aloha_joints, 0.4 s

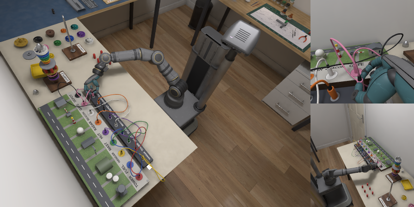R joints -102 -48 -110 65 4 53 6, 573 -214 55, 30 73 -62, 92 -39 -1, 2, tips 15 28 90, 17 48 92, 6 38 53. Torso joints 232. Base. Camera 805 411 987, -43 -33 -84, -75 65 13
[-1.778, -0.832, -1.925, 1.134, 0.075, 0.921, 0.105, 0.02, 0.015, 0.028, 0.090, 0.017, 0.048, 0.092, 0.006, 0.038, 0.053, 0.232, 0.000, 0.000, 0.000]

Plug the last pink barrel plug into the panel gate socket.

[-1.767, -0.839, -1.922, 1.156, 0.075, 0.906, 0.092, 0.00, 0.017, 0.037, 0.086, 0.017, 0.040, 0.087, 0.006, 0.037, 0.053, 0.232, 0.000, 0.000, 0.000]
